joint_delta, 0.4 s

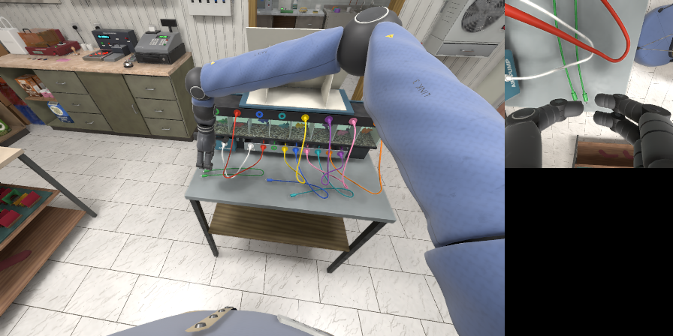R joints 101 -3 -108 89 -64 11 3, 692 277 112, 0 12 -99, -100 -1 0, 15, tips 0 -19 158, 15 18 160, -15 18 160. Torso joints 740. Base. Camera 137 10 706, 68 9 -73, 13 -99 0

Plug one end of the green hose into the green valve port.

R465458440395541523306501t500500500i500500500m500500500
